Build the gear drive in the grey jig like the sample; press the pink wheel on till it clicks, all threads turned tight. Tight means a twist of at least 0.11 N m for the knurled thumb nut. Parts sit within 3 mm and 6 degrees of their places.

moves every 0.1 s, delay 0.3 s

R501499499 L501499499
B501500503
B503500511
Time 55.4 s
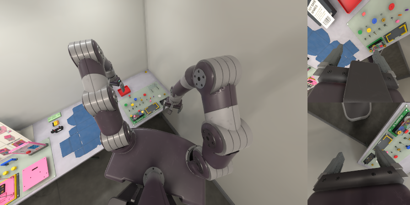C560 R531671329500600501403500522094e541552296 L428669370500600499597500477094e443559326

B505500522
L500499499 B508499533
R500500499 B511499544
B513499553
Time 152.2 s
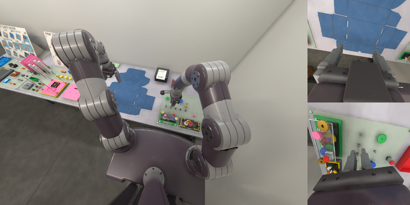C560 R535677344500600500489500599017e544562304 L428641370500600499597499477094e447547314

R500508499
hold
hold
hold
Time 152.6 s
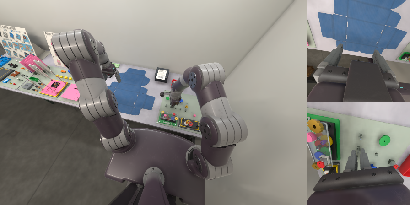C560 R535683344500600500489500599014e543566307 L428641370500600499597500477094e447547314

hold
R501499499500500500486
hold
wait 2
R501495499
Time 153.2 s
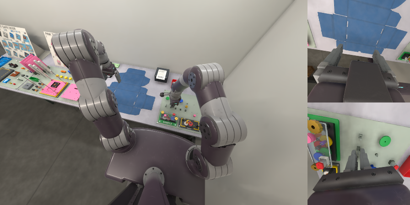C560 R535683344500600500489500599002e543566307 L428641370500600499597500477094e447547314

R501489499
R502478497
R506466494
R515465485
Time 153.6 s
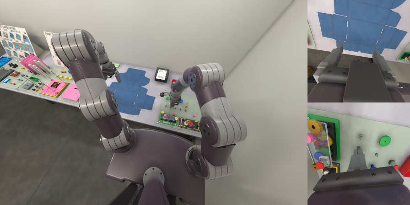C560 R535682344500600500489500599002e543565306 L428641370500600499597500477094e447547314

R526475474
R536487465
R541496461
R542500460499500500500
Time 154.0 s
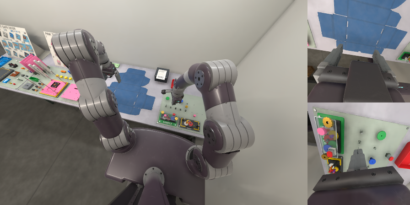C560 R539670340500600501489499599002e548555298 L428641370500600499597499477094e447547314

R543501459
R542500460500499500500
R540501461
R533506467
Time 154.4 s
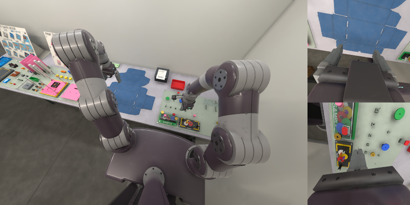C560 R555668326499600500489499599002e557549289 L427641370500600499597499477094e447547314

R522515478
R512520488
R505519495
R501513498
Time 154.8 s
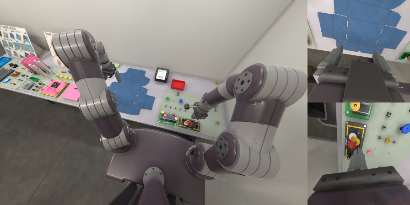C560 R569669314499600501488499599002e564548284 L427641370500600499597499477094e447547315

hold
hold
hold
hold
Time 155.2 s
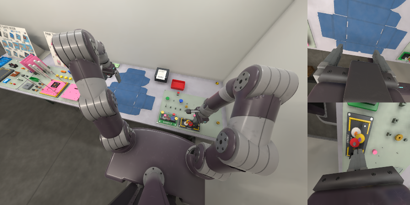C560 R573677310500600500488500599002e567553289 L427641370500600499597500477094e447547314

hold
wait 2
R500501499
R500503500
R500504500
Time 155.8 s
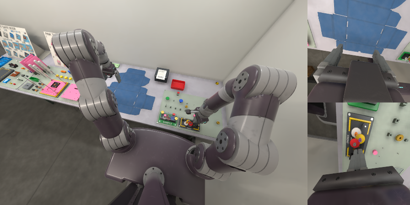C560 R573677310500600500488500599002e567553289 L427641370500600499597500477094e447547314

R500505499
R500505499
R500504499
R500504499
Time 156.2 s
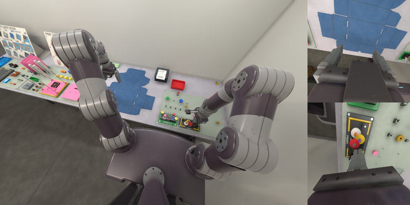C560 R572678311500600500488500599002e567554290 L427641370500600499597500477094e447547314

R501505499
R501504499
hold
hold
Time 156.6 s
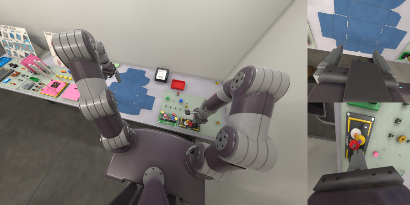C560 R572681311500600500488500599002e568556292 L427641370500600499597500477094e447547314

R500500499500500500512
hold
hold
hold
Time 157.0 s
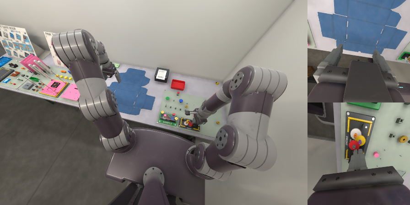C560 R572681311499600500488500599002e568556292 L428641370500600499597500477094e447547314

hold
hold
hold
hold
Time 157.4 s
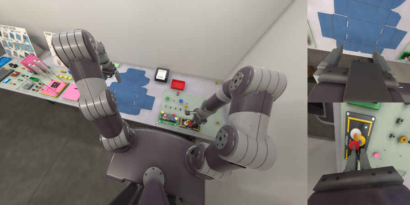C560 R572681311499600500488500599014e568556292 L427641370500600499597500477094e447547314

hold
hold
hold
hold
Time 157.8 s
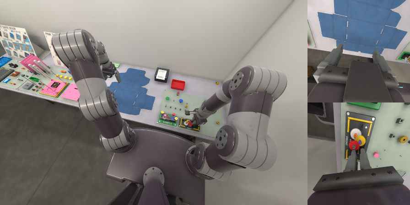C560 R572681311499600500488500599014e568556292 L427641370500600499597500477094e447547314

R501493499500500500528
R500484499
R500474500
R498468502
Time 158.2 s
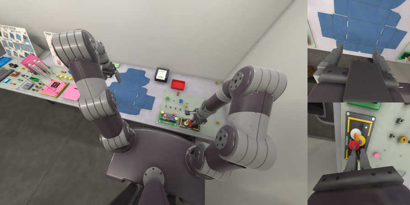C560 R572681310499600500488500599014e568555292 L427641370500600499597500477094e447547314

R491476510
R483489520
R475497532
R469499540500500500500
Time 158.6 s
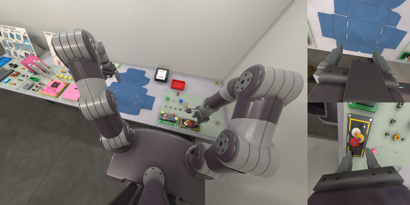C560 R572672311500600500488500599042e565549285 L427641370500600499597500477094e447547314

R466500543
R464500544
R464499544
R464499544
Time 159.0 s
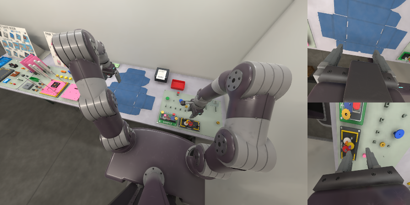C560 R560669325500600500488500599042e557551292 L428641370500600499597500477094e447547314

R464502544
R464508544
R465519544501501500500
R468528540
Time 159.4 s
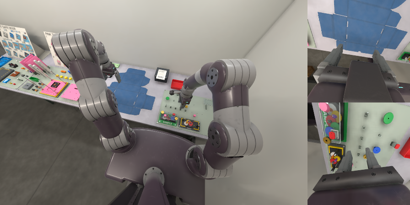C560 R545669343500600499488501599042e549557302 L428641370500600499597500477094e447547314

R476528529
R486521517
R494511507
R499504502
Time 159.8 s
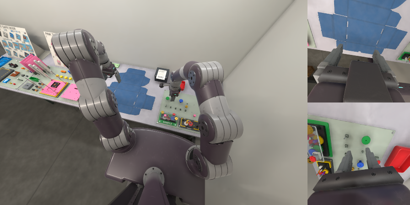C560 R531678360501600499489501599042e541572313 L428641370500600499597500477094e447547314

hold
hold
hold
hold
